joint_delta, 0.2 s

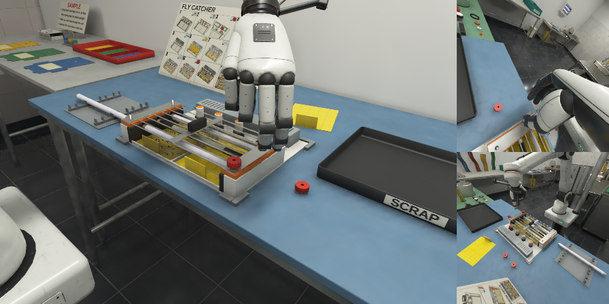R joints 12 17 95 -65 113 98, 495 -213 132, 1 -1 -100, -79 -62 0, 40, tips 21 35 177, 34 97 178, 9 97 178, -14 57 94, -30 56 85. Torso joints 416. Base. Camera 69 -472 380, 67 55 -50, 64 -77 1

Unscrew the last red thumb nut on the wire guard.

R513519483527623593499t500499500m499500500r500500500l500500500 B500500500
